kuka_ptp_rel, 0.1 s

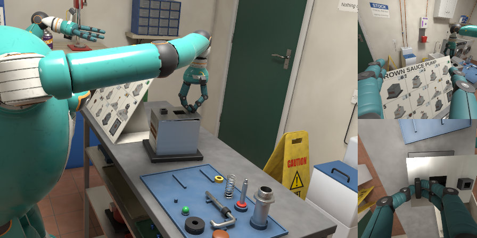R joints 106 20 -75 47 -83 94 55, 561 11 179, -1 -1 -100, -100 10 1, 5, tips 0 -10 145, 12 12 146, -12 12 146. L joints -9 46 73 134 -75 73 -102, 302 429 350, 90 -39 -17, -40 -92 -1, 126, tips 0 75 145, 12 -74 147, -12 -74 147. Torso joints 483. Base. Camera 36 -1004 559, 40 85 -35, 92 -39 10

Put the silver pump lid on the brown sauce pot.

R: PTP_REL {A1 -0.22, A2 -0.04, A3 -0.09, A4 0.03, A5 -0.08, A6 -0.21, A7 -0.02}
R: GRIP(0.0)
L: PTP_REL {A1 0.04, A2 0.05, A3 -0.11, A4 -0.04, A5 -0.08, A6 -0.04, A7 0.01}
